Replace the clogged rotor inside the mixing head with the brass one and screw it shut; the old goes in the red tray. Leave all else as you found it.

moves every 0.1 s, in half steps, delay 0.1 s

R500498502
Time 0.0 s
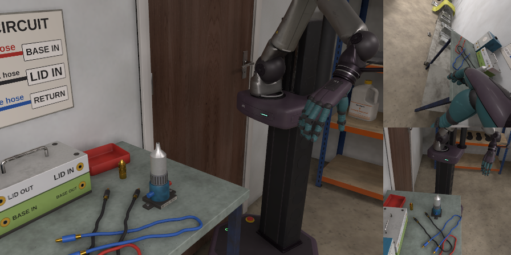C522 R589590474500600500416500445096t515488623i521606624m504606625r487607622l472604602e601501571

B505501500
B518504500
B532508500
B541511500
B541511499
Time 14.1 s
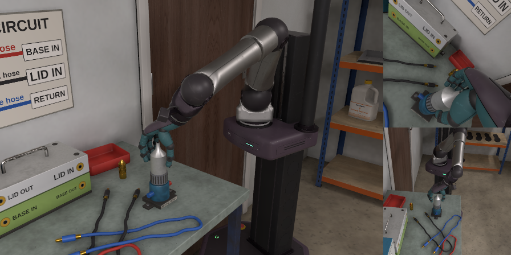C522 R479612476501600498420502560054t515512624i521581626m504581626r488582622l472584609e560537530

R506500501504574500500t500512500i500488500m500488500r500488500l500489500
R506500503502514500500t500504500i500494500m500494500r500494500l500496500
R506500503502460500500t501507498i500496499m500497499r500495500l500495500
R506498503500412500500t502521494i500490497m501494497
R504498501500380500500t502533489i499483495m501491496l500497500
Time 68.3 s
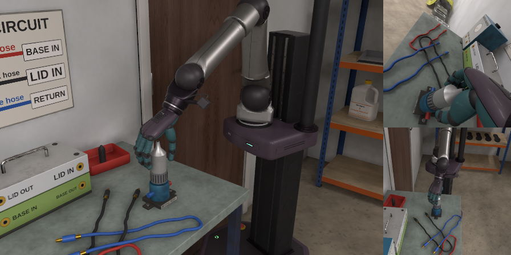C522 R480613476501600501423502436055t515512625i521582626m504582626r487581622l473583609e549522557

R498492502498396502500
R498492502498390500500
R498490500496382500500
R496490500496368499500
R496490500496354497500
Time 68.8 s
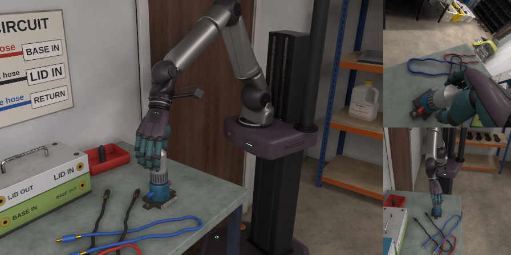C522 R480613477499600503486503401055t515512625i521582626m504582626r487581622l473583609e529523569

R496490502496344497500
R495492505496338497500
R495494505496336497500
R495496505498344496500t500507500i500493500m500492500r500493500l500493500
R495498505500378496500t500512500i500488500m500488500r500488500l500488500
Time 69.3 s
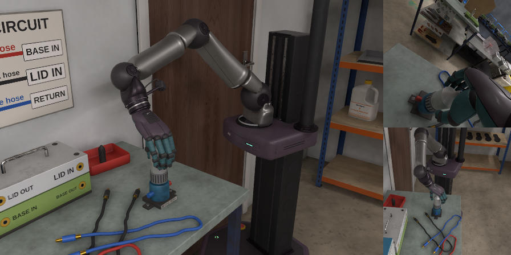C522 R480611476499600500579501439054t515512625i521581626m504581626r487581622l473583609e504541566

R497500506502424498500t500512500i500488500m500488500r500488500l500488500
R499500506502486498500t500506500i500494500m500494500r500494499l500495500
R501500506502540500500t500505499i500495499m500499499r500495500l500496500
R499500506500590500500t501519495i500489497m501496498r500497500
R501498506500622500500t504531490i499483495m501492497
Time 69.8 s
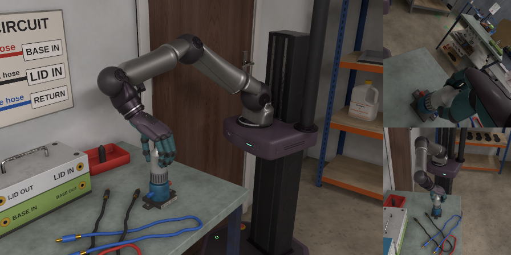C522 R479611476500600500593501463036t514520625i521572626m504571626r487568622l472570609e499552556

R503498506498642500500t505533489i499481495m501491497
R503498506498650500500t506533489i499479495m500489497r500498500l500497500
R505498505498652500500
R504500503498650500500t507532489i499479494
R504500503498640500500t507530491i499481495
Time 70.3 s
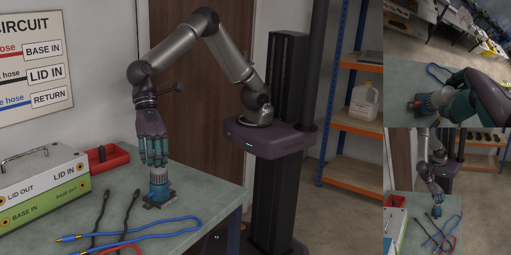C522 R479612476500600501524502403034t512523624i521572626m504571625r487565622l472566609e513532571

R504500503498628500500t507526492i499483495m501491497
R504500503498616502500t507523494i499485497m501492498
R504500503498608502500t507521495i499486497
R504498501498602502500t506520495i499485497m500492498
R506500499498602502500
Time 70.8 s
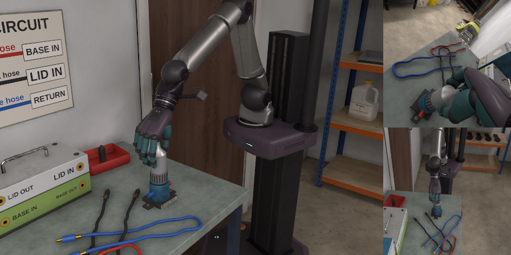C522 R479612477501600501444501417034t514523624i521573626m504571626r487564622l472566609e537521566

R506500499498608502500
R504498500498614502500t505522494i500483496
R504498498500626502500t505524493i500482495m501491497e579542393
R502498498500638504500
R501498496502648504500t504525492i499482495
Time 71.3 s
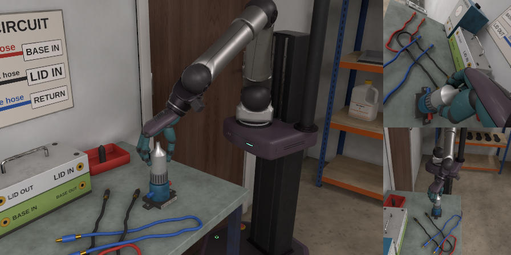C522 R480612477502600500402502479034t515522624i521572626m504570625r487564622l472566609e555523551

R501496496502652504500t504528491i499482495
R501496496502652504500t505530490i499481495
R502498498500652502500t506531490m500491497
R502498498500628502500
R500498498502592502500t507529491i499482495
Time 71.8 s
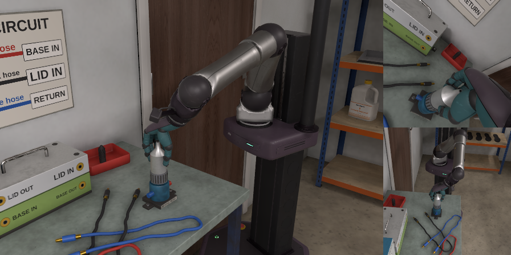C522 R480612476500600499431501573034t514522624i521572625m503570625r487564622l472566609e558541527

R500498500502554500500t507527492i499482496m501492498
R500498500500528500500t507526493i500483496
R500498500500512500500t506525493i500483496
Rt506523494
Rt505522494i499483496
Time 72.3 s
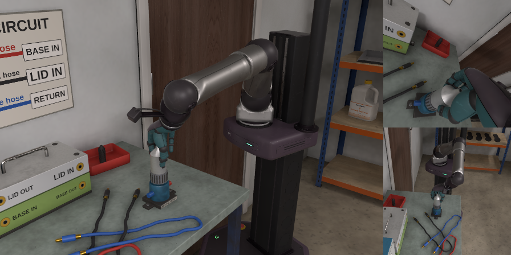C522 R480612476500600500458500591034t515523624i521573626m504571626r487564622l472566609e551550519

Ri499484496
Rt505520495i499486497m500493498
R498496500500490500500t502509499i500493499m500497499
R500496500500476500500t500499500i501500500m500501500
R500496502498442500500t500498500i501503500m500503500r500503500l500503500
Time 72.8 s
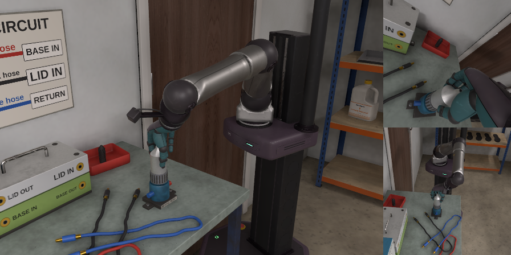C522 R480612476500600501457499590035t514522624i521573626m503571626r487564622l472566609e551550519

R500496502498402500500t500496500i500504500m500505500r500505500l500505500
R504496501500368500500t501490500i500510500m501511500r500516500l500514500
R506498503500350500500t501490500i500507500l501513500
R506498503500344502500t501495500i500503500m501505500r500511500
R506500503500342502500i500499499m500500499l500505500
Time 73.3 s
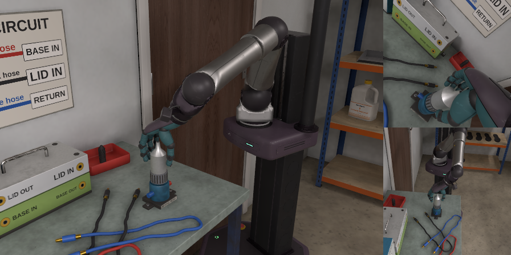C522 R479612476501600500408501538056t515511624i521583626m504582626r487580622l473580609e560536531

R506498503500350502500t500501500
R506498503498364502500
R504496503498376502500
R502494504496386502500
R500492504496394502500
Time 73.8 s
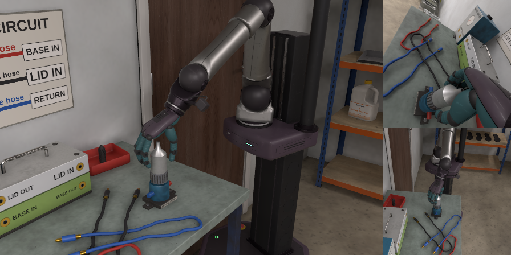C522 R480613476502600502415502447054t515512624i521581625m504581625r487582622l472583610e553522554

R499492504496398502500
R498492502496396500500
R498492502496392500500
R498492502496384499500
R498490500496370499500
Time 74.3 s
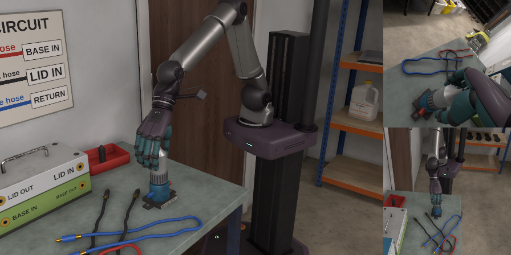C522 R480613477500600502471502404054t515512624i521581625m504581625r487582622l472583610e534522567

R496490500496358497500
R494492503496348497500
R495494505496344497500
R495496505498342496500
R495498505500348496500t500506500i500494500m500494500r500494500l500495500
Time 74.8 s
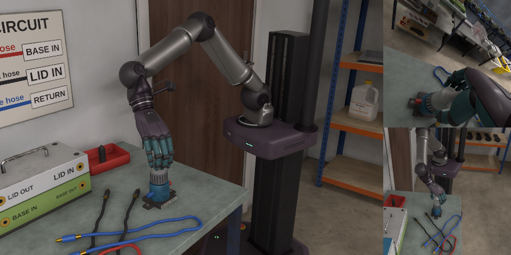C522 R480612476498600501563502423054t515512624i521581625m504581625r487582622l472583610e508536568

R497500504500378496500t500512500i500488500m500488500r500488500l500489500
R497500506501420496500t500512500i500488500m500488500r500488500l500490500
R499500508502480498500t500501500i499500500m500501500r500495499l500495500
R501500506502534500500t500511498i499496499m500501500r500499499
R501498506500586500500t501524493i499489497m501497498
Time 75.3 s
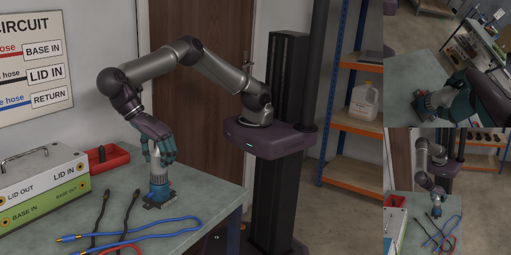C522 R480612476500600500596500472039t515519625i521574625m504573625r487570622l472573610e499553554

R502498504498620500500t503531490i500483496m501492498
R504498503498640500500
R504498503498648500500t504531490i499480495m500489498r500496500l500496500
R504498503498652500500
R504498503498650500500
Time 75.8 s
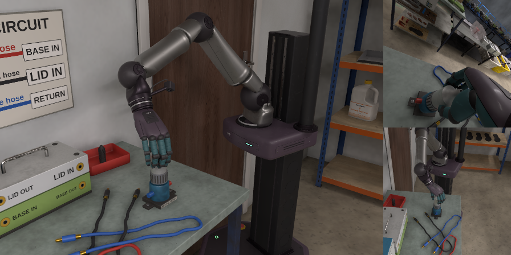C522 R480612477499600501545501411034t513523624i522573625m504572625r487569621l472571610e508536569

R502498504498640500500t506532489
R502498504498628500500
R502498502498616502500
R504498501498608502500
R504498501498602502500
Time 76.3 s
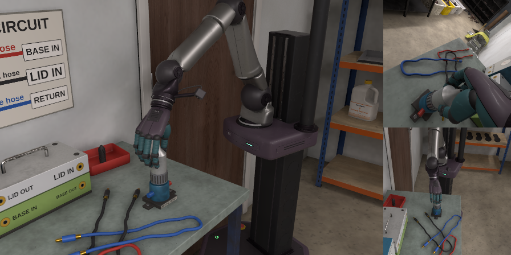C522 R480612477501600501457502410034t514524624i521573625m503573625r487567621l472569610e533522568

R504498501498600502500
R502498502500606502500t506530490i499479495m501490497
R502498500500614502500
R502498500500626504500
R502498500502638504500t504529491
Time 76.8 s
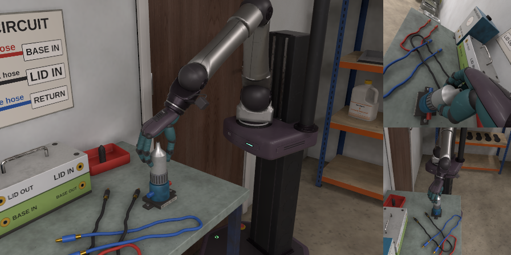C522 R480612477502600500408502461034t516524624i522574625m504573625r487567621l472569610e552522555

R500496500502646504500e546576371
R500496500502650504500
R500498500502652502500t503529490i498481495m500491497
R502498500502652502500t503529491i499483496m500492498
R502498500502630502500t504528492m500493498
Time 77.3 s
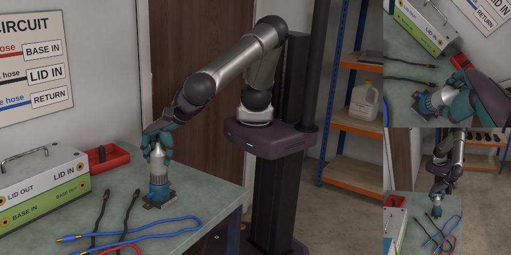C522 R480612476500600499417501556034t515522624i521572625m504571625r487567621l472569610e560535532

R502498502504596500500t505527492i499484496
R504498501504558500500t505526492
R502498502502530498500t505525493
Ri499484496
hold
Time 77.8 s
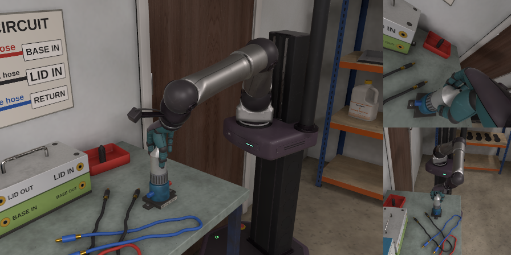C522 R479612476500600500457500590035t515523624i521573626m503572625r487567621l472569610e551550520

R502498502500502500500
Rt504526492
hold
hold
R502498504500492500500t501512498i500492499m500496499
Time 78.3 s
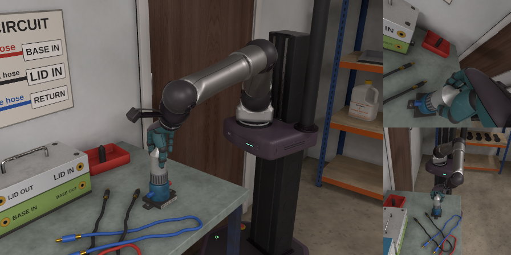C522 R480612476500600500458500591035t516523624i521573626m503572625r487567621l472569610e551550519

R502498504500478500500t500499500i500501500m500501500
R502498504500446500500t500497500i500502500m500502500r500503500l500503500
R500498504500406500500t499496500i500504500m500504500r500505500l500505500
R502498504500372500500t499489500i500509500m500510500r500512500l501513500
R504496503500352500500i500507500m501508500r500512500l501510500
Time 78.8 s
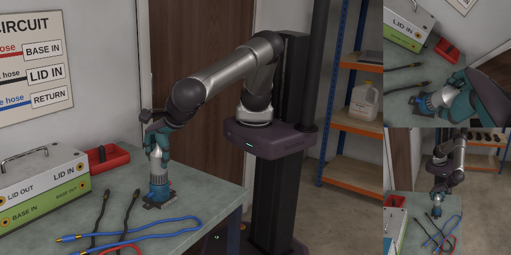C522 R479612476500600500432500573042t516519624i521577626m503576626r487571621l472573610e555545523

R506498503500344500500t499494500i500503500m501504500l500509499
R506498503500342502500t500499500r500504500
R506500503500350502500t500501500l500502500
R506498503498362502500
R505496505498374502500t500501500
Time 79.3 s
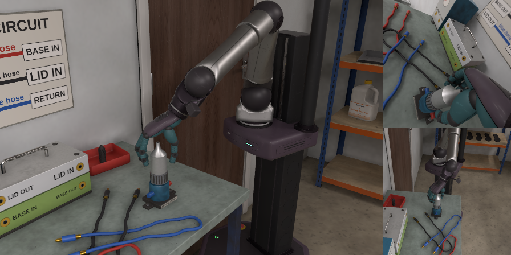C522 R480612476502600501402502479055t515511624i521582626m504582626r487581621l473584609e558526545

R503494506496386502500
R499494504496394502500
R499492504496398502500
R497494504496396500500
R496492502496392500500
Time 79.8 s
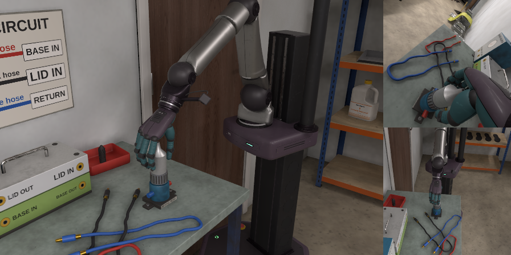C522 R481613477500600502444502417054t515512624i521582626m504582626r487581621l473584610e543521562

R496492502496386499500
R496490502496372499500
R498492502496358497500
R496492502496348497500
R495494505496344497500
